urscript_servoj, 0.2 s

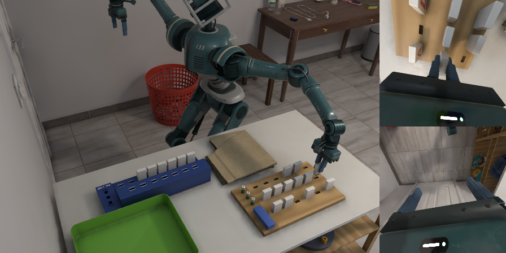R joints -15 135 41 95 -44 101 -148, 381 -293 417, 0 0 -100, 0 100 0, 110. L joints 77 122 -105 55 -63 72 -81, 8 781 81, 12 -1 -99, -14 -99 -1, 15. Torso joints 343. Base. Camera 1084 1366 1141, -45 -65 -61, -82 57 0
servoj([-0.2703, 2.3642, 0.7152, 1.6537, -0.7724, 1.7553, -2.5786]) # right
rq_move(0) # right
servoj([1.3511, 2.1264, -1.8248, 0.9628, -1.0950, 1.2521, -1.4072]) # left
rq_move(220) # left
set_torso([0.343])
set_base([0.000, 0.000, 0.0000])

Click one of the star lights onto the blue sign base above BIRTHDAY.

servoj([-0.2706, 2.3662, 0.7161, 1.6502, -0.7711, 1.7574, -2.5796]) # right
servoj([1.2364, 2.1710, -1.6534, 1.0542, -1.1099, 1.3195, -1.3300]) # left
rq_move(255) # left
set_torso([0.342])
set_base([0.000, 0.000, -0.0003])
